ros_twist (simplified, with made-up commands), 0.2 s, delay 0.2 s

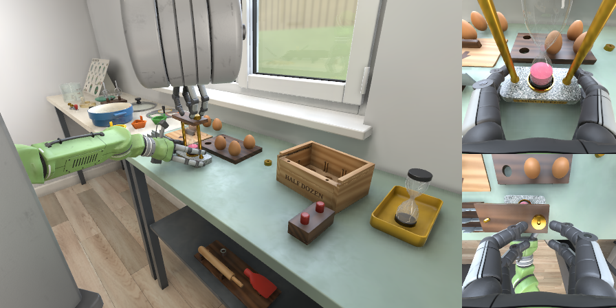R 499 -1 186, 0 0 -100, -51 -86 0, 33, tips 18 -25 147, 18 24 146, -18 24 146, -18 -24 146. L 533 40 30, 77 -48 -42, -52 -85 0, 102, tips 18 63 149, 18 -55 151, -18 -72 146, -18 79 143. Base. Camera -190 -322 390, 87 25 -43, 26 -96 -4

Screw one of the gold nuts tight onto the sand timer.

right_twist: {linear: {x: 0.012, y: -0.040, z: -0.009}, angular: {x: -0.03, y: -0.01, z: 2.10}}
right_gripper: {position: 0.033}
right_thumb: {thumb_x: 0.000, thumb_y: 0.000, thumb_z: 0.000}
right_index: {index_x: 0.000, index_y: 0.000, index_z: 0.000}
right_middle: {middle_x: 0.000, middle_y: 0.000, middle_z: 0.000}
right_ring: {ring_x: 0.000, ring_y: 0.000, ring_z: 0.000}
left_twist: {linear: {x: 0.000, y: 0.000, z: 0.000}, angular: {x: 0.00, y: 0.00, z: 0.00}}
left_gripper: {position: 0.088}
left_thumb: {thumb_x: 0.000, thumb_y: 0.000, thumb_z: 0.000}
left_index: {index_x: 0.000, index_y: 0.000, index_z: 0.000}
left_middle: {middle_x: 0.000, middle_y: 0.000, middle_z: 0.000}
left_ring: {ring_x: 0.000, ring_y: 0.000, ring_z: 0.000}
cmd_vel: {linear: {x: 0.000, y: 0.000}, angular: {z: 0.00}}
